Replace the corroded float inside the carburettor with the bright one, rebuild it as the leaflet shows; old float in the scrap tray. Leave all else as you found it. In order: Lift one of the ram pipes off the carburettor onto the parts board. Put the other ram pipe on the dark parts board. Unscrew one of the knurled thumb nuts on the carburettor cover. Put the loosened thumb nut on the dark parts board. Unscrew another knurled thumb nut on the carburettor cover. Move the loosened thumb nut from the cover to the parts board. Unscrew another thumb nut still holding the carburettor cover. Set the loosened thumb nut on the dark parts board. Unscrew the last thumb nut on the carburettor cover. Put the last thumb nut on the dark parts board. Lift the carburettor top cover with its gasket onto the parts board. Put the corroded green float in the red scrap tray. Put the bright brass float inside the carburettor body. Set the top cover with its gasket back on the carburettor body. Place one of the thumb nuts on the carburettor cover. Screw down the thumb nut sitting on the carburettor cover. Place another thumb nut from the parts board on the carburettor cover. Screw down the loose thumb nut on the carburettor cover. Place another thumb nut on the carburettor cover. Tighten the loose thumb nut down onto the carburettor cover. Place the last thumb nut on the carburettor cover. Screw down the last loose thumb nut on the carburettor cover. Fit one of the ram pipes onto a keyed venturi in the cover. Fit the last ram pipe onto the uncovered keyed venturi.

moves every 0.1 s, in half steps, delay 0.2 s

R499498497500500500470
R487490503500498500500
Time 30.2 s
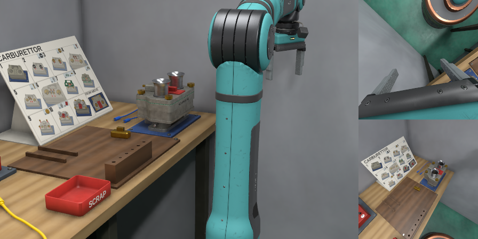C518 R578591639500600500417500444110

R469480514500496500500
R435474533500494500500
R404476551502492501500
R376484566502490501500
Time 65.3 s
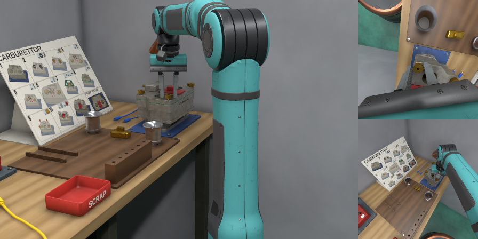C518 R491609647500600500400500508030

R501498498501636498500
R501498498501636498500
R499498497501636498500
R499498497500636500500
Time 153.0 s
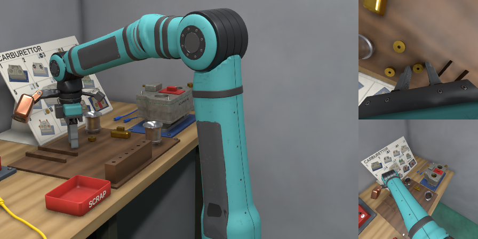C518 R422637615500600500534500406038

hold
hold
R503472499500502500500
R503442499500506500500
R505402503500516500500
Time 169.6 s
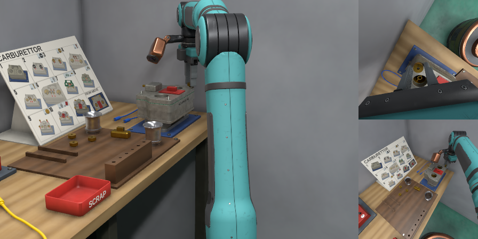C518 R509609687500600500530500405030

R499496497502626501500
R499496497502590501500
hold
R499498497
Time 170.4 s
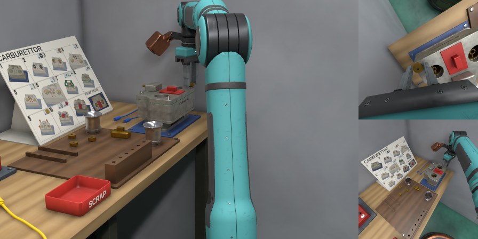C518 R509609687500600500437500423030

R499496497500378500500
R500496496500368500500
R500496496498366499500
R500496496498366499500
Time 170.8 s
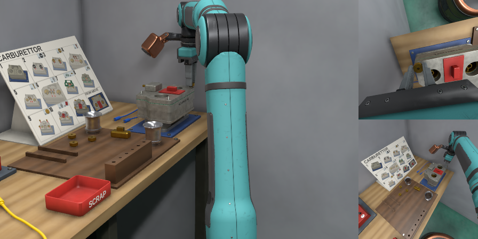C518 R509609688500600500471501404022

R499496497498368499500
R499496497498374499500
R499496497498410499500
R499496497500460500510
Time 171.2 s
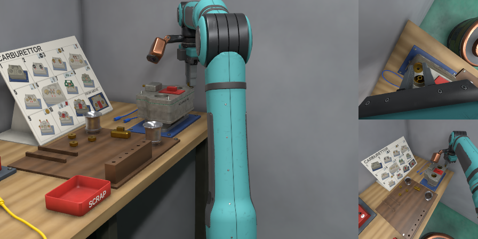C518 R509609687500600500547500412022

R499496497500530500508
R499498497500584500500
R499498497498618499500
R499498497500630500500
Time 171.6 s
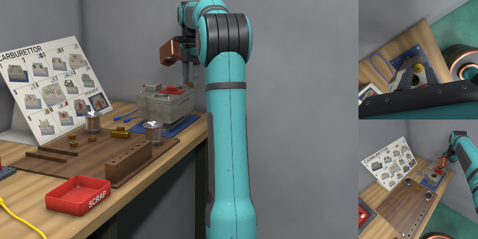C518 R509609687500600500573501432030

R499496497500632500500
R500496496500634500500
R500496496500634500500
R499498497500626500500
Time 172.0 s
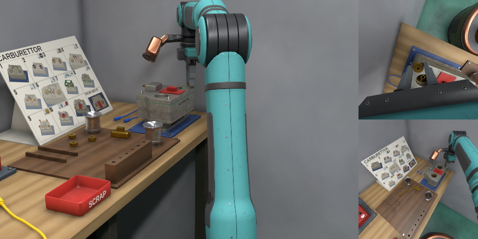C518 R509609688500600500511500401030

R499496497503590499500
R499496497503540499470
R499496497503472499500
R499498497500416500500
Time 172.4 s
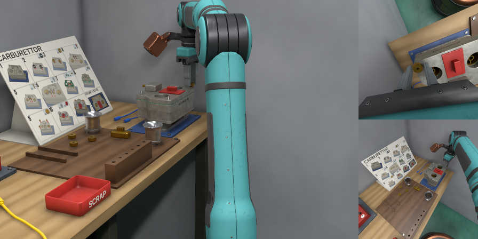C518 R509609687500600499442499419030

R501498498500380500500
R501498498500370500500
R501496498500368500500
R500496496498368499500
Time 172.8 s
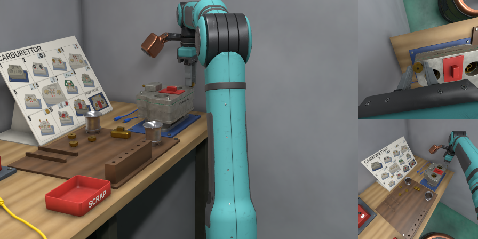C518 R509609687500600500471500404030

R500496496498366499500
R499496497498374499500
R499496497498410499500
R499496497498460499510
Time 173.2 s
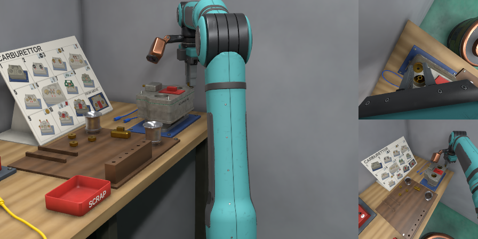C518 R509609687500600501547500412024

R499496497498528499507
R499498497500584500500
R499498497500620500500
R499496497500632500500
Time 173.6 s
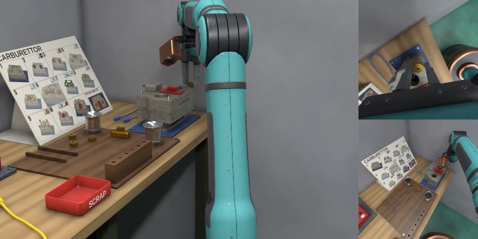C518 R509609687500600500574500432031

R499496497500632500500
R499498497500632500500
R500498496502634501500
R500496496503626499500
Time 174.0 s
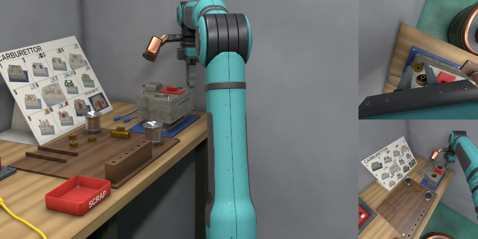C518 R509609688500600499510499401031

R502496496503590499500
R499496497500540500470
R499498497500472500500
R499498497500416500500
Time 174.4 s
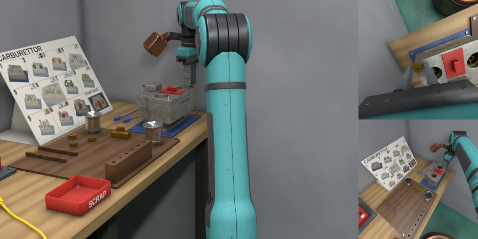C518 R509609687500600500442500419031

R497496496500380500500
R497498496500368500500
R497496496500364500500
R497496496500364500500
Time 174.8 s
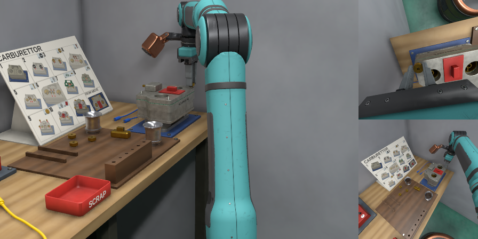C518 R509609687500600500470500405024

R497496496500364500500
R497496496500372500500
R497496496500408500500
R497496496500458500510
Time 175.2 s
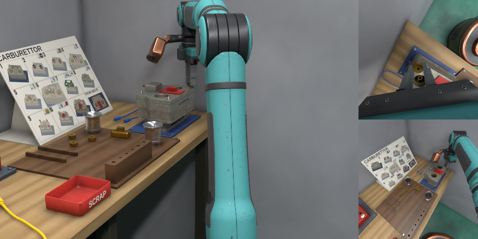C518 R509609688500600500546500411024

R497498496500526500507
R499498497500582500500
R501498498500618500500
R501496498502630501500
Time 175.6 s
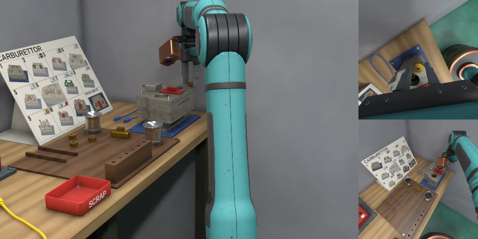C518 R509609687500600500573500432031

R500496496502634501500
R500496496502634501500
R499498497502634501500
R499498497502626501500
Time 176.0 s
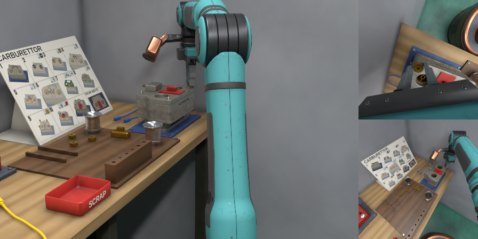C518 R509609687500600500511500401031

R499498497502590501500
hold
R499496497500514500500
hold
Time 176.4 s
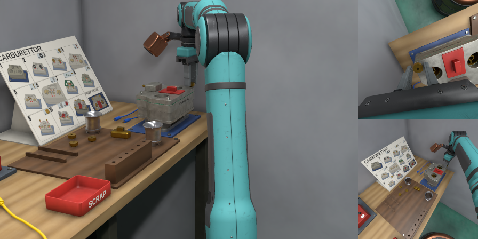C518 R509609687500600500442500419031

hold
hold
R499496497500456500470
R499496497500412500500
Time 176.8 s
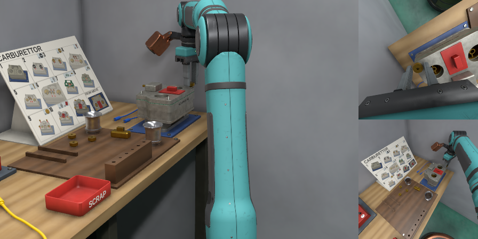C518 R509609687500600500436500423031

R500496496500378500500
R499496497500368500500
R499496497500366500500
R499496497500366500500
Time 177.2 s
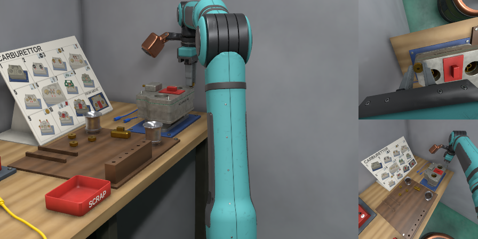C518 R509609688500600500470500404023

R499496497500366500500
R499496497500374500500
R499496497500410500500
R499496497500460500510
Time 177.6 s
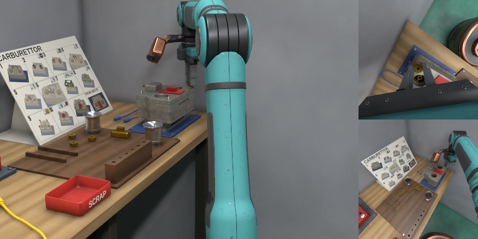C518 R509609688500600500547500412023

R499496497500530500507
R499498497500584500500
R499498497502618501500
R499498497502630501500
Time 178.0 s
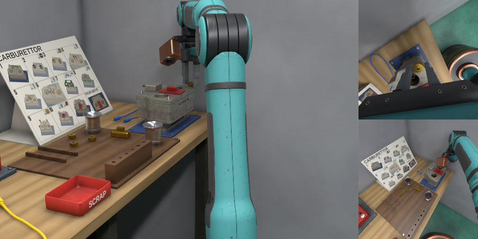C518 R509609687500600500574500432033

R500496496502634501500
R500496496500634500500
R499498497500634500500
R499498497500626500500
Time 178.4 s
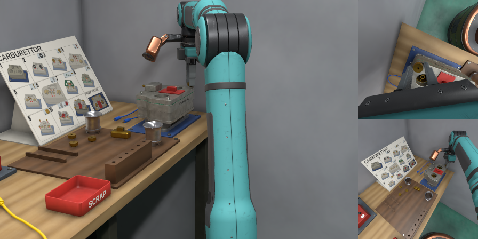C518 R509609687500600500511500401030

R499498497502588501500
R499496497503540499470
R499496497503470499500
R499496497500416500500
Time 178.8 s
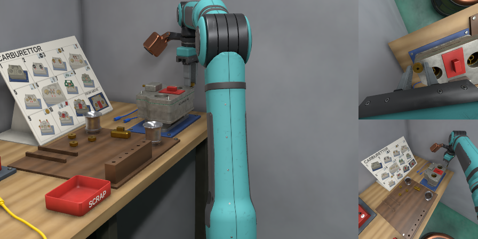C518 R509609687500600499442499419030

R499496497500380500500
R499496497500368500500
R499496497500366500500
R499496497500366500500
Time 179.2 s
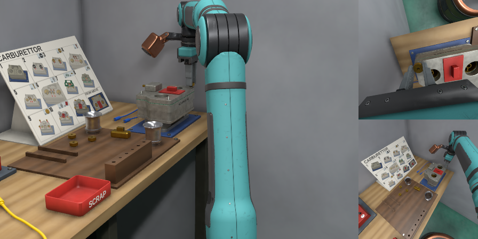C518 R509609688500600500470500404023

R499496497500368500500
R499496497500374500500
R499496497500410500500
R499496497500460500510
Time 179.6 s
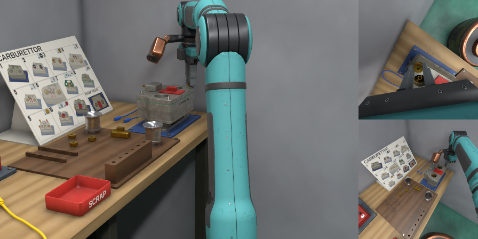C518 R509609687500600500547500412022

R499496497500528500508
R499496497500584500500
R499498497500618500500
R499498497500632500500
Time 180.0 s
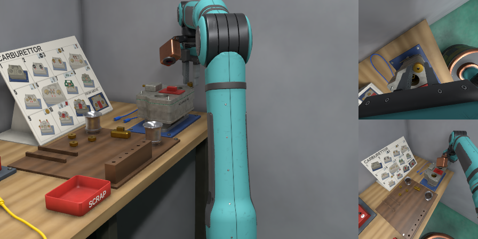C518 R509609687500600500574500432030

R499498497500634500500
R500496496500634500500
R500496496500634500500
R500496496502626501500
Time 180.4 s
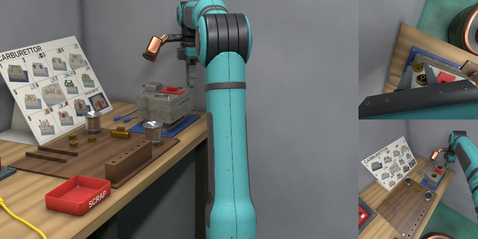C518 R509609688500600500510500401030

R499498497502590501500
R499498497502540501470
R499498497500470500500
R499496497501416498500
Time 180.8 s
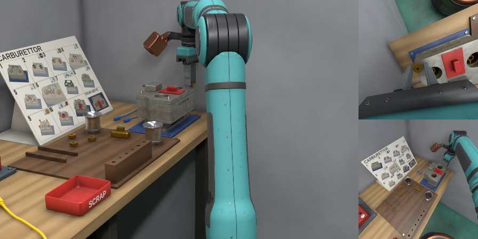C518 R509609687500600500442500419030

R499496497501380498500
R499496497500368500500
R499496497500364500500
R499496497500366500500
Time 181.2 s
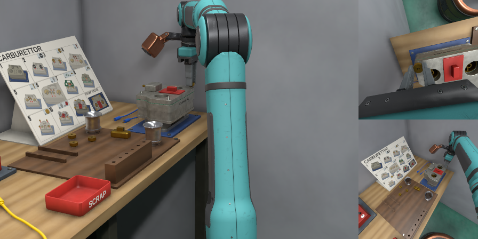C518 R509609688500600500470500405022

R499496497500366500500
R499496497500374500500
R497496496500410500500
R497496496500460500510
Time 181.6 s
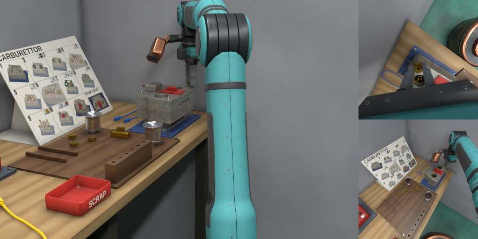C518 R509609688500600500547500412022

R497496496500528500508
R499496497500584500500
R501498498500620500500
R501498498500632500500
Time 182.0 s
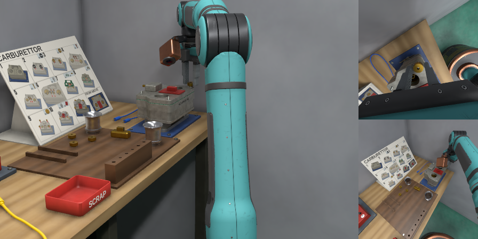C518 R509609687500600500574500433030

R500498496500634500500
R500496496502634501500
R499496497502632501500
R499496497502626501500
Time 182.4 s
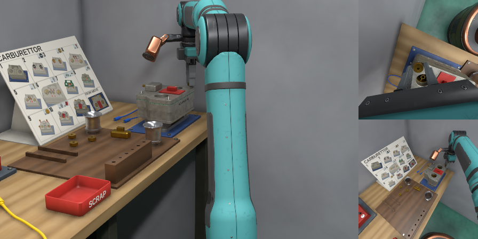C518 R509609688500600499510499401030

R499498497500590500500
hold
hold
R499496497
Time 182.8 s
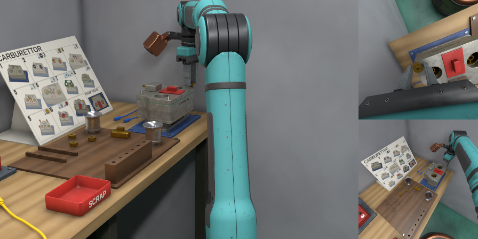C518 R509609687500600500442500419030

hold
hold
R499496497502456501470
R499496497502412501500
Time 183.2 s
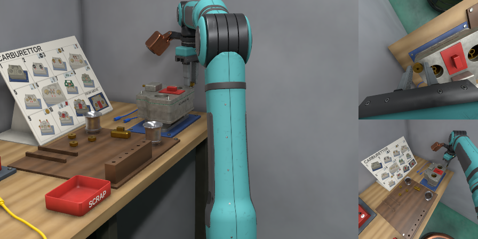C518 R509609687500600499437500423030

R500496496500378500500
R500496496500368500500
R500496496500366500500
R499496497500366500500
